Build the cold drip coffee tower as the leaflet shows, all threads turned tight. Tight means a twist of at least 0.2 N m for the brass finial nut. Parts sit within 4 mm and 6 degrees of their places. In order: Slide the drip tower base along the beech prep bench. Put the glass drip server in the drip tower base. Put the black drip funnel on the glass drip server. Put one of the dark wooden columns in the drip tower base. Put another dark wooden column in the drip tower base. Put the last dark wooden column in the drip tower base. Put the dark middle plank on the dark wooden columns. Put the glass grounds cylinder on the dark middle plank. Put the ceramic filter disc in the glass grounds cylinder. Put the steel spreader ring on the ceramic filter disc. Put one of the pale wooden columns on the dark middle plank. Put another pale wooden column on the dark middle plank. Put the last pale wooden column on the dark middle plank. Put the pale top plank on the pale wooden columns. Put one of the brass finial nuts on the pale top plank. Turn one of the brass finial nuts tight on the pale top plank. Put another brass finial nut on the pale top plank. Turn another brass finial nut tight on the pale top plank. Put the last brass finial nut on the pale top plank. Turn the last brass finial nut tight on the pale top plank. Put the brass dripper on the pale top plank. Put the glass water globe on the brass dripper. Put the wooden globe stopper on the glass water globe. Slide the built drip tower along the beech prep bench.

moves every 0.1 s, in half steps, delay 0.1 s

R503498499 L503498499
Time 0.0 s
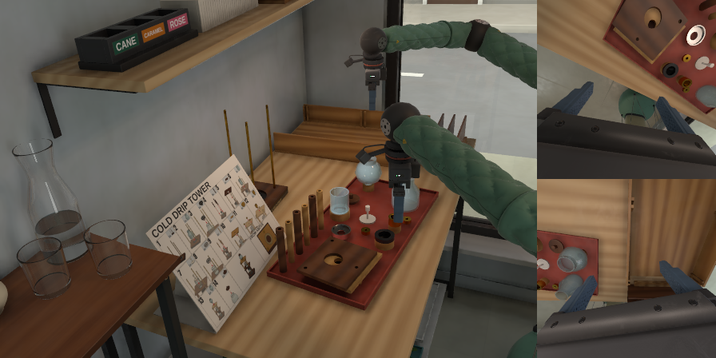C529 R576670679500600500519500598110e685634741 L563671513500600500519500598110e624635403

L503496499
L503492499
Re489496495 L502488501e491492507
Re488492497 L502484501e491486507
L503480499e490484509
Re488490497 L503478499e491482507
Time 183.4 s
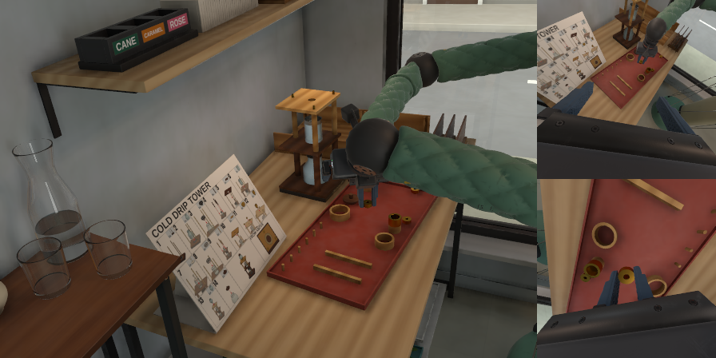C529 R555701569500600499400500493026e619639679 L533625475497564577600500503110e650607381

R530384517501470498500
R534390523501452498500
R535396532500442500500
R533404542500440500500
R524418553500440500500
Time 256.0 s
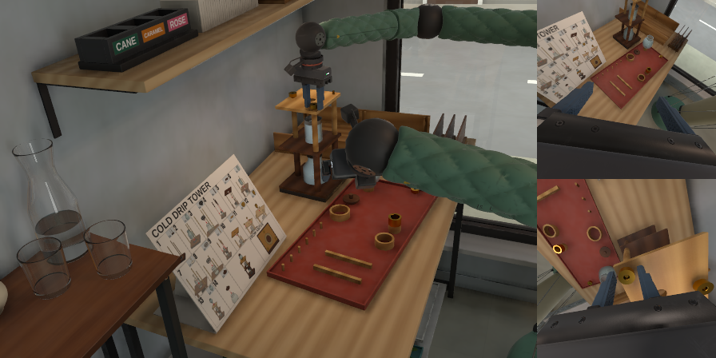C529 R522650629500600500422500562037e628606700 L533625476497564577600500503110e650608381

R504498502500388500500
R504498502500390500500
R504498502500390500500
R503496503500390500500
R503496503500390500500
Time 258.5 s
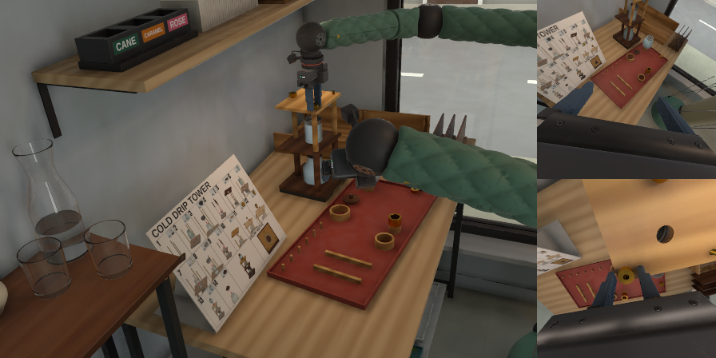C529 R522650629500600500535500594037e628606700 L533625475497564577600500503110e650608381

R504498502498390499500
R503498503498410499473
R503496503500450500500
hold
hold
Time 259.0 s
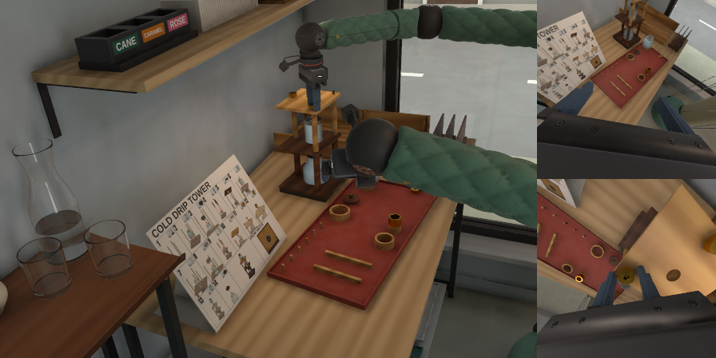C529 R522650630501600500466501594034e628607700 L533625476497564577600500503110e650608381

hold
hold
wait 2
R504498502499546502500e487498484
R504498502499592502500
R504498502500614500500
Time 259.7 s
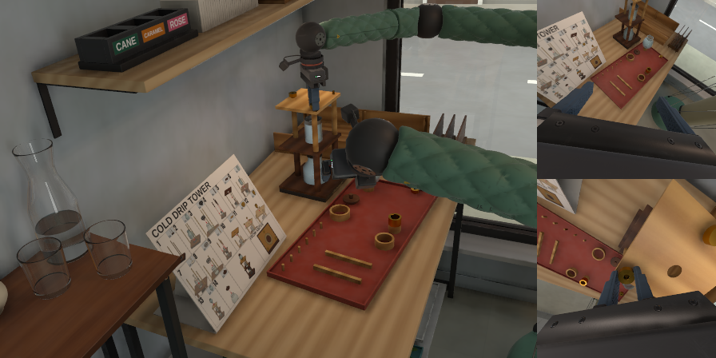C529 R522650629500600500496500600026e628606700 L533625476497564577600500503110e650608381

R504498502500616500500
R504498502500614500500
R504498502500614500500
R504498502500614500500
R504498502500612500500
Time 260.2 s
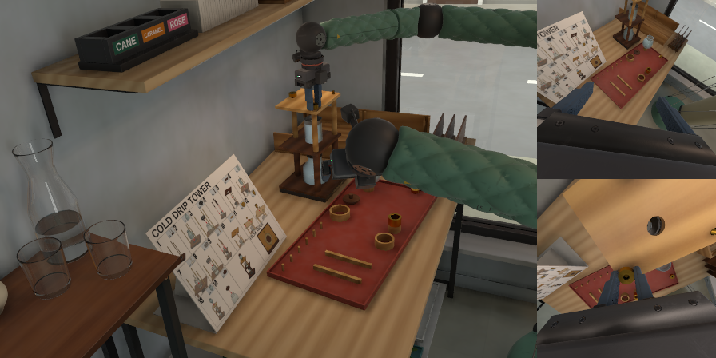C529 R522650629500600500578500562026e628606700 L533625475497564577600500503110e650608381

R504498502500616500500
R504498502500616500500
R504498502500614500500
R504498502500616500500e486500481
R504498502500614500500
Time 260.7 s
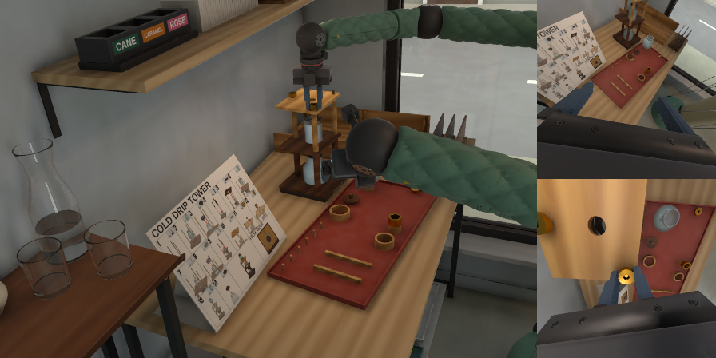C529 R522650629500600500589500455026e628606700 L533625476497564577600500503110e650608381

R504498502500614500500
R506498502500614500500
R506498502500614500500
R506498502500608500500
R506498502500584500500
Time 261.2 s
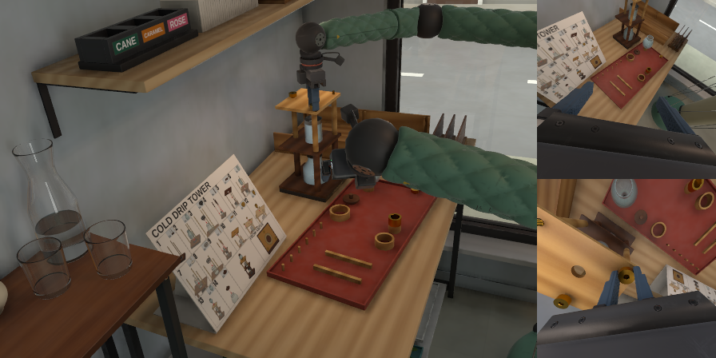C529 R522650629500600500509500400026e628606700 L533625475497564577600500503110e650609381

R506498502500566500500
R506498502500556500500
R504498502500552500500
R504498502500554500500
R504498502500550500500
